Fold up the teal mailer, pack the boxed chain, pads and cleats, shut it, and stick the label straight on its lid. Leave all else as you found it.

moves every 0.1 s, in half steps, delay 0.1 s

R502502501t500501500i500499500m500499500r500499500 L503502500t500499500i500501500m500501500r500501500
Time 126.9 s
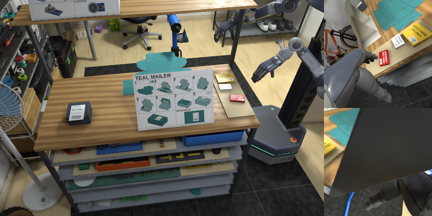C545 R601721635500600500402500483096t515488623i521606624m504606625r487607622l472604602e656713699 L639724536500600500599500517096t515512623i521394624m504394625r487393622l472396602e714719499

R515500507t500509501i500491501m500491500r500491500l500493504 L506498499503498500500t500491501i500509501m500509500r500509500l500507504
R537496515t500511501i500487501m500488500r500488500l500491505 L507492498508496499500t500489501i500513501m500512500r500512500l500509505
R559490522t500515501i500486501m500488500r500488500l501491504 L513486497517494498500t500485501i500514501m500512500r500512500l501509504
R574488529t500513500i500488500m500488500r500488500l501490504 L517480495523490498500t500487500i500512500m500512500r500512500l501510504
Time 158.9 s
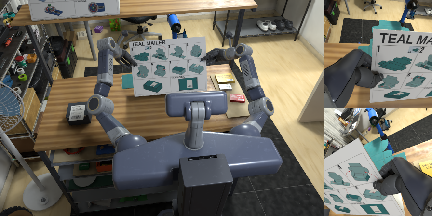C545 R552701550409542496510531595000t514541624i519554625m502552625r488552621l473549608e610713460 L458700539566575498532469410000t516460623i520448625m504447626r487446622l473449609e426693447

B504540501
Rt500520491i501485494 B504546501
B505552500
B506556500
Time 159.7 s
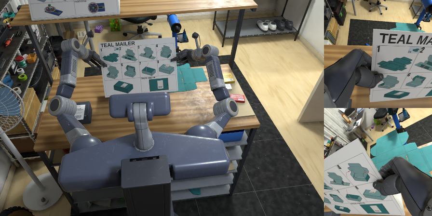C545 R507701549409542495510531595000t514540624i519553625m502552625r488552621l473549608e567713460 L413700538566575498532469410000t515460623i520448625m504447626r487446622l473449609e382693446

B507570501
B507569501
B506567501
Lt500481492i500512495m501509495r500504498 B506565501
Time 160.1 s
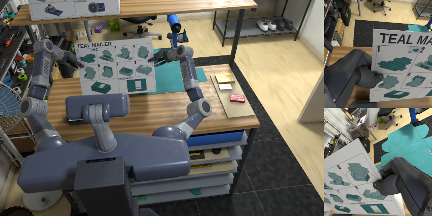C545 R475700548410542495509531595000t514540624i519553625m502552625r488552621l473549608e536713459 L381700537567575498532469410000t515460623i520448625m504447626r487446622l473449609e351694445

B506562500
Rt499520492i501486494m502490495 B506558500
B505553501
B504547501
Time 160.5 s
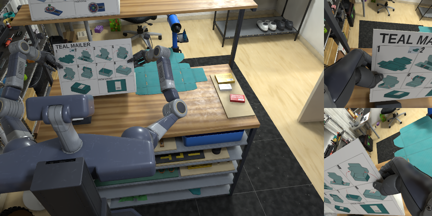C545 R444700548410543495509531595000t514540624i522553625m502552625r488552621l473549608e502713459 L350700537567575498532469410000t515460623i522448625m504447626r487446621l473449609e318694444

Rt499521491i498489495 B504540500
B504533500
B503526500
B501518500
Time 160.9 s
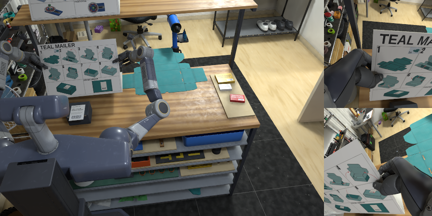C545 R428700547410543495509531595000t514540624i523553625m502551625r488552621l473549608e489713459 L334700536567574498532469410000t515460623i522448625m504447626r487445622l473449609e305694444

B501510500
hold
hold
Ri497488494
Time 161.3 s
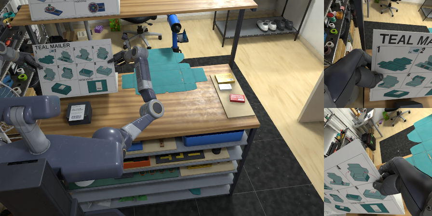C545 R423700547410543495509531595000t514540624i523553625m502552625r488552621l473549608e484713459 L329700536567574498532469410000t515460623i522448625m504447626r487445622l473449609e299694444

hold
hold
Ri500486494
hold
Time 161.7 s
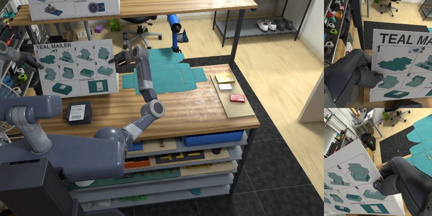C545 R424700548410542495509531595000t513540624i520554625m502552625r488552621l473549608e484713459 L330700536567575498532469410000t515460623i522448625m504447626r487445621l473449609e300694444

hold
hold
R495514506 L495514506
R490530515500502500500 L492530516t501482493m501510494
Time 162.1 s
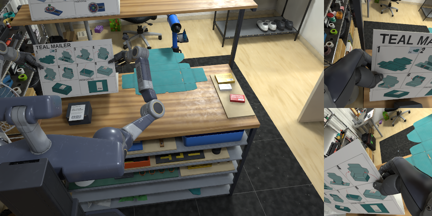C545 R423701548410542495509531595000t514540624i522553625m502552625r488552621l473549608e483713459 L329700537567575498532469410000t515460623i522448625m504447626r487445621l473449609e300694444

R491542514 L492542516500502500500
R494546508t500520491i498487494m503490494 L494546511
R496548502 L497548503
R498548499 L500548497
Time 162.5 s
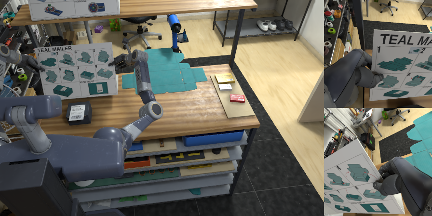C545 R422710551409542495510531595000t514540624i521553625m505552625r488552621l473549608e482719459 L328709541567574498531469410000t515460624i522448625m505447625r487446621l473449609e301699445

R500546497t501520491m499491495 L501548496
R501542496 L501544496
R501530493 L502532494
R501520493e505502497 L502520491
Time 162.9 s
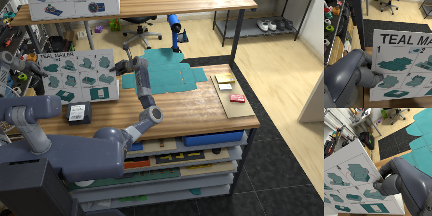C545 R422719551410542495510531595000t514540624i520553625m504552625r488552621l472549608e482724458 L328718541567574498531469410000t515460624i522448625m505448625r487446621l473449609e299704445

R500514490 L502516488
R500510490 L502514488
R501508493
hold
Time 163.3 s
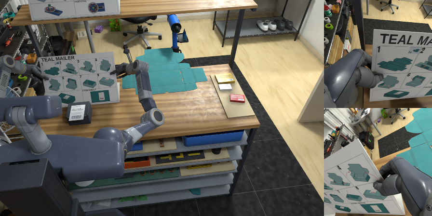C545 R422722550409542496510531595000t513540623i520553625m504552625r488552621l472549608e483726456 L328722539567574498531469410000t515460624i522448625m505448625r487446621l473449609e297708443

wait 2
Rt501510496i500493497m501495497 Lt501490497i499506498m500505498r501502499
Rt499500500i500500501m500499500r500501500 Lt501500500i500501500m500501500r500501500
Rt500499500i500502500m500502500r500502500l500502500 Lt500501500i500498500m500498500r500498500l500498500
Rt500498500i500503500m499503500r500503500l500503500 Lt500503500i500497500m500497500r500497500l500497500
Rt500497500i500504500m500504500r500504500l499505500 Lt500503500i500496500m500496500r500496500l500495500
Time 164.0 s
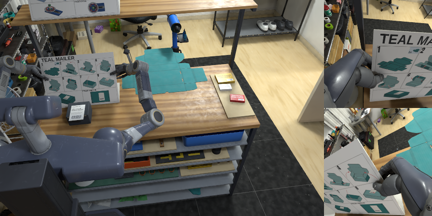C545 R422722550410542496510531595001t514538624i520554625m504553625r488553621l473549608e483726456 L328722539567574498531469410001t516462624i522447625m505446626r487445622l473449608e297708443

Rt500492500i500508500m500510500r500509500l498511500 L500502497t500508500i500491500m500491500r500492500l499490500
Rt501485500i500514500m500515500r500515501l499518501 Lt500514500i500485500m500489499r500489500l499481501
Rt501488500i501512500 Lt500511500i499487500m500488499r501491500
Rm500508500r500509501l500510501 Lm499491500r501492500
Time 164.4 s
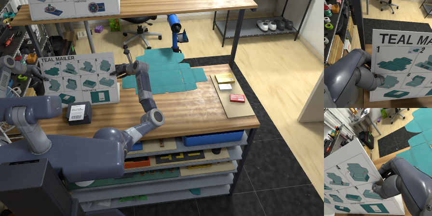C545 R422723550410542496510531595024t514527624i520566625m504566625r488566621l471565609e483726456 L328722539567575498531469410023t515473624i522434625m505436625r487435621l472433609e297708443

Rl501506500 Ll501496500
R500500497 Lt500501500r500497500
hold
Rl501501500
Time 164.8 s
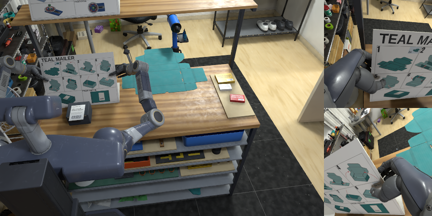C545 R422723550410542496510531595033t515523624i521571625m504571625r488571622l472573609e483726456 L328722539567575498531469410033t515477624i521430625m504429625r488429622l473427609e297708443

hold
R511498499 L491496495e500484500
R533496501 L472484493
R550494502 L461474491
R554494503 L458472492
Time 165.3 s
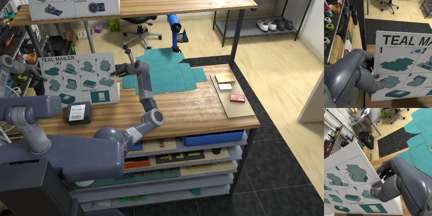C545 R425722550410542496510531595033t515522624i521571625m504571625r488571622l472573609e484725456 L325721539567575498531469410033t515477624i521430625m504429625r488429622l473427609e296706443

R553494489 L458472489
R549494462 L459470484
R540496435501500498500 L472468464
R531496412e551530444 L496466432
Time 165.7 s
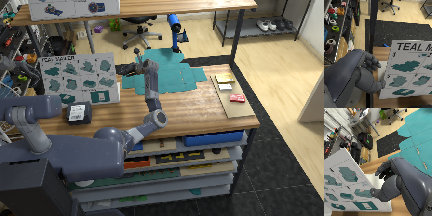C545 R438721546410543496510531595033t515523624i521571625m504571625r488571622l472573609e491728450 L315713536567575498531469410033t515477624i521430625m504429625r488429622l473427609e294701440

R517496403505494494500e545526444 L510468408502502501500e442516445
R506496410511488486500e534518455 L515472402503504503500e446514443
R499498425515484479500 L518484409505508507500
R494500441517482475500 L520500421510516513500
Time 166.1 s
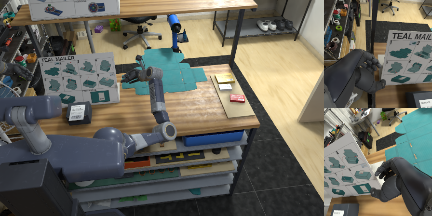C545 R441720528412548495508525596033t515523624i521571625m504571625r488571622l472573609e498733440 L317707520565576498531471409033t515477624i521430625m504429625r488428622l473427609e283705430

R492502452519480474500 L520510431515522520500
R491502454520480475500 L519516438516524521500
R492500452520480475500 L518518443516524521500e482518468
R492500452520480475500 L520518444516524521500e482514465
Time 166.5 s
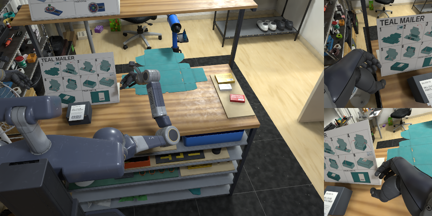C545 R440720515426566492497509600033t515523624i521571625m504571625r488571622l472573609e502734434 L321709503553585498519486403033t515477624i521430625m504429625r488428622l473427609e276713419

R491498451521480474500 L520520444516524521500
R491500451519480474500 L518520443516524521500
R491500451519482474500e516484487 L518518443516524521500
R492502452520482475500e517484485 L517518444516524521500
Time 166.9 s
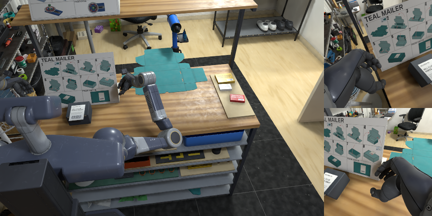C545 R439720506440579492484497599033t515523624i521571625m504571625r488571622l472573609e504733432 L324712492540592501504499400033t515477624i521430625m504429625r488428622l473427609e274717413

R492502452520480475500 L518520443516524521500
R491500451520480475500 L518520443516524521500
R491500451520482475500 L518518443516524521500
R492502450519482474500 L518520443516524521500e493514464
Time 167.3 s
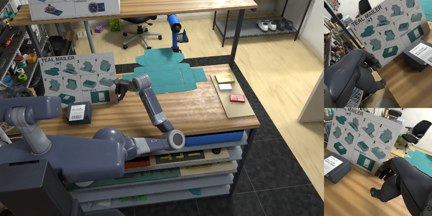C545 R438721496457590499469487594033t515523624i521571625m504571625r488571622l472573609e507732428 L327716481525597508485512402033t515477624i521430625m504429625r488428622l473427609e272723405

R492502450519480474500 L518520443516524521500e495514465
R492502450520480475500 L518520443516524521500
R492504450520480475500 L513516456512518517500
R492504450520482475500 L506510479
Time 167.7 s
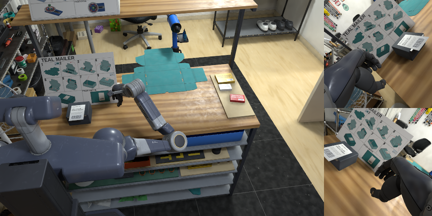C545 R436721486475597508452481586033t515523624i521571625m504571625r488571622l472573609e509730425 L331720469511598518465520408033t515477624i521430625m504429625r488428622l473427609e271728397

R492504462515486481500
R497504482506494489500
R501502496500498497500
hold
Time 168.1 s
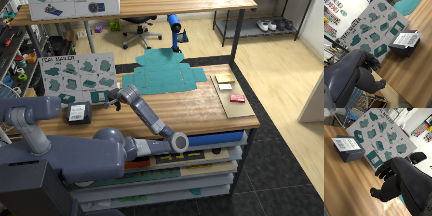C545 R436721479488598517441479578033t515523624i521571625m504571625r488571622l472573609e511729424 L331722466508598519462521410033t515477624i521430625m504429625r488428622l473427609e271729395

L500500497
R500502497 B500498500
B499492500
B497484500
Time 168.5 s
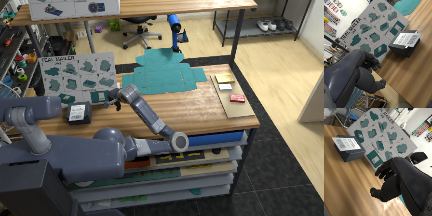C545 R436721479488598516441480578033t515523624i521571625m504571625r488571622l472573609e511729424 L331721466508598519462521410033t515477624i521430625m504429625r488428622l473427609e272729395

B496475500
B495466500
B494458500
B493452500
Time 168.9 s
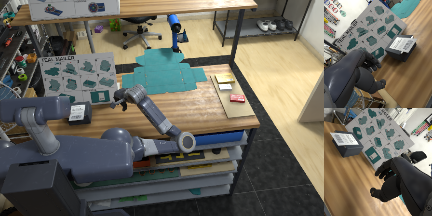C545 R446721478488598516441480578033t515523624i521571625m504571625r488571622l472573609e521729423 L341721466509598519462521410033t515477624i521430625m504429625r488428622l473427609e282729395

B492447499
B492442499
B491438500
B491434500
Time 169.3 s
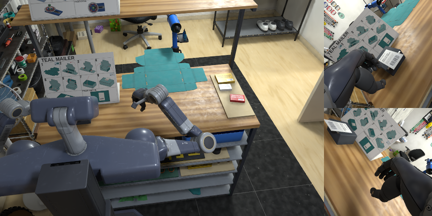C545 R469721478488598516441480578033t515523624i521571625m504571625r488571622l472573609e545729422 L365721465508598519461521410033t515477624i521430625m504429625r488428622l473427609e305729395

B490432499
B490432499
B490432500
B490433500
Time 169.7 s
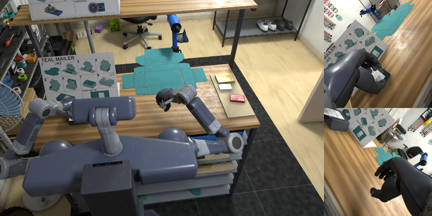C545 R504721477487598516442479578033t515523624i521571625m504571625r488571622l472573609e582729421 L399721464508598519461521410033t515477624i521430625m504429625r488428622l473427609e343729394

B491436500
B491440499
B492444499
B492449500
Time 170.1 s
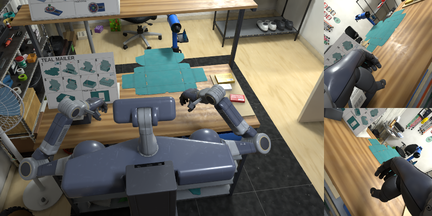C545 R529722476487598516442479579033t515523624i521571625m504571625r488571622l472573609e603729421 L425721464508598519461521410033t515477624i521430625m504429625r488428622l473427609e364729393

B494455500
B495463500
B496471500
B496479500
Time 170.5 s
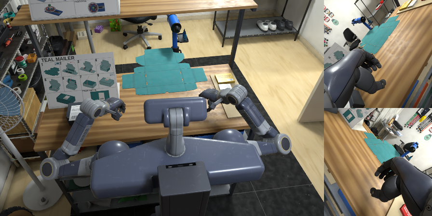C545 R551722475487598516442479579033t515523624i521571625m504571625r488571622l472573609e627729420 L447721463508598519461521410033t515477624i521430625m504429625r488428622l473427609e387729392

B498487500
hold
hold
B500500500
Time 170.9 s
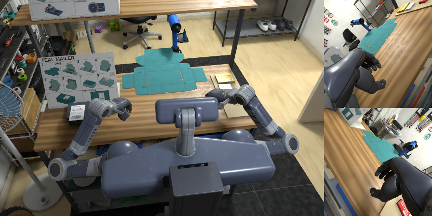C545 R556721475487598516442479579033t515523624i521571625m504571625r488571622l472573609e630729420 L451721463508598519461521410033t515477624i521430625m504429625r488428622l473427609e391729392

Lt506498501i500494501m500499500
Lt530482497i501473499m500488503r499494501l499499500
Lt548463484i503451490m500455500r499481502l497492499
Lt545445467i505443478m500435489r496448492l491471492
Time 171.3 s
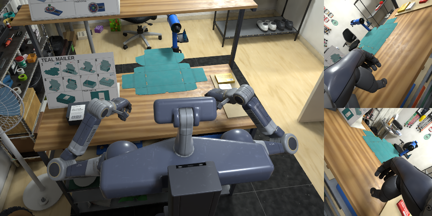C545 R555721475487598516442479579033t515523624i521571625m504571625r488571622l472573609e630729420 L451721463508598519461521410037t535468624i522412626m504421628r487425622l472426609e391729392

Lt517440456i504456474m501436475r496437477l490461484
Lt490452464i503476481r497452476l492464479
Lt485473479l496481486
Lt494491492i501496496m500495494r499493493l499492493
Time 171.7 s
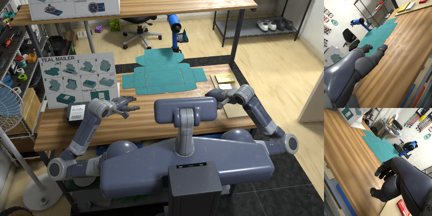C545 R555721475488598516442479579033t515523624i521571625m504571625r488571622l472573609e630729420 L451721463508598519461521410032t562402578i526359600m504350606r483359602l462384592e391729392

Lt496497498i500498498l499496496
Rt506503501i500506501m500502501 Lt497499501r500498498l499497496
Rt530517497i501520500m500512503r499506501l500501500 Lt497499501r500499499
Rt548537485i504550490m500546500r498528501l496512499
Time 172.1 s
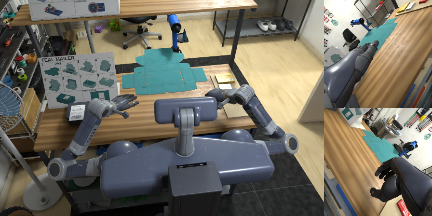C545 R555721475487598516442479579033t516523624i521572625m504571625r488571622l472573609e630729420 L451721463508598519461521410029t557396574i527356597m504347602r482356598l460378586e391729392

Rt545554468i505559477m500565488r497549494l492525494 Lt501500500l500499500
Rt518560457i504548473m501564475r496559479l490538484 Lt499500500
Rt494548463r497544476l492535479
Rt487527479i501510490 Lt497499500
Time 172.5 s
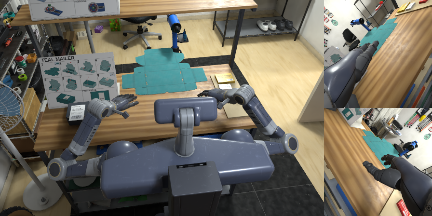C545 R555721475487598516442479579044t571576596i526633607m504636617r484620617l465599604e630729420 L451721463508598519461521410030t557397574i527356597m504347602r482355597l460377585e391729392

Rt490510493m500505494r499509491l498510491 Lt498499500l500500499
Rt494503500l499504496 Lt498499500l500501500
R496508512 L504508514500498500500t501500500
R488516534500504500500l500501499 L511516537500496500500
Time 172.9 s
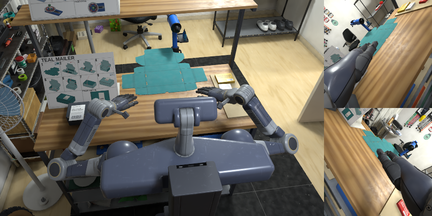C545 R555722475488598516442479579030t557603575i527643597m505653602r482645598l460622586e630729420 L451721463508598519461521410029t554396575i527356597m504347602r482355597l460378585e391729393

R479526558500506500500t499501499 L516526562500494500500l500499500
R474532577500506500500t501500499 L521534582500494500500t501500500
R472536583500508500500e475494547 L523536589500492500500e518492561
R472536583503510500500t500500499e472492547 L523536589502492501500t501500500l500500499e520490560
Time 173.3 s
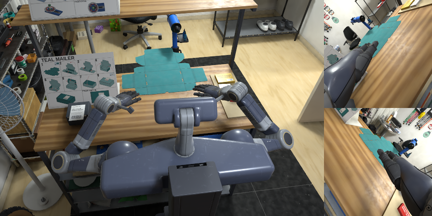C545 R551726487488598516444480581029t556604575i527643597m504653602r482645597l460623585e626730427 L454726476508598519465520409029t556396575i527356597m504347602r482355597l460376585e393729401

R472534583503508500500e469494547 L523534589503492500500t499500500e525492561
R470534584502508501500 L525534590503492500500e531494564
R470534584503508500500 L524534591503492500500l500499499e533494561
R470534584503508500500 L524536591503492500500e537496559
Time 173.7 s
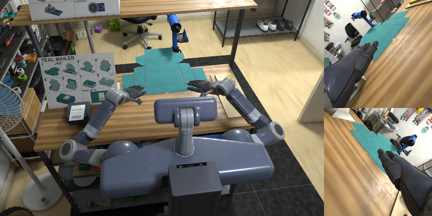C545 R545734506489598517450480584029t556604574i527643597m504653602r482645597l460623585e620729436 L460734496507598519470520407029t555396574i527356597m504347602r482355597l460378587e399728414

R470534584503508500500 L523536589502492501500l499498498e540494558
R470534584502510501500 L523536589502492501500l499498498e544492559
R472534585502510501500 L524534591503490500500e547492556
R470534584503508500500 L524534591501490498500e553490556
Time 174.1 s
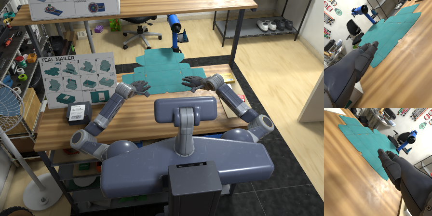C545 R539742525491598517455480587029t556604574i527643597m504653602r482645597l460623585e610728446 L465742516505598519475520405030t555396574i527356597m504347602r482355597l460377585e407728427

R470534584503508500500 L525534590501492498500e557488554
R470534584503508500500 L523534589503492500500l500501501e562488553
R472536583502508501500 L523536589503492500500e568484553
R470538581502508501500 L523540589503492500500
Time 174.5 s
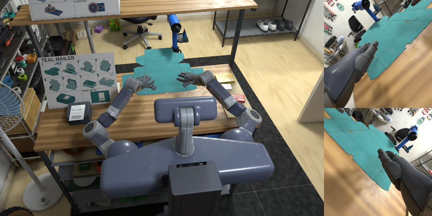C545 R532749544492598518460480590029t556604574i527643597m504653602r482645597l460623585e598727455 L470749536504598519482520404030t555396574i527356597m504347602r482355597l460376584e420726438

R468546574 L523550583
R464558563 L525560574
R473546543503502500500 L518548551503498500500
R487522516 L508520519
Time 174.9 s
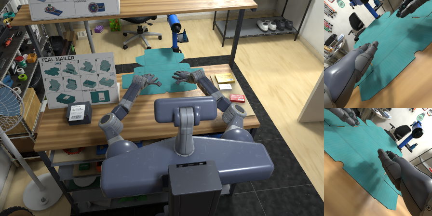C545 R525760561493598518463481591029t556604574i527643597m504653602r482645597l460623585e581725461 L475760555504598519485520403030t555396574i527356597m504347602r482355597l460377585e437724448

R497502500
L499498494
hold
hold
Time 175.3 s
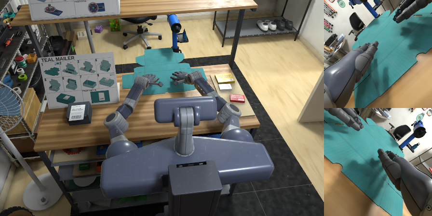C545 R524762563493598519464480591029t556604574i527643597m504653602r482645597l460623585e577725462 L476763557503598521486521403030t555396574i527356597m504347602r482355597l460377585e441724449

hold
R500500500 L501500498
hold
R500500497 L500500497
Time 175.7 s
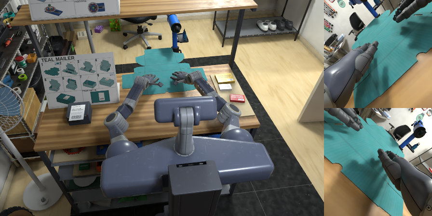C545 R524763563493598519464480591029t556604574i527643597m504653602r482645597l460623585e577725462 L476763558503598520486521403030t555396574i527356597m504347602r482355597l460377585e441724449

hold
hold
R504528495502500501500 L502526494
R505552494 L505550494
R505548494 L504546495
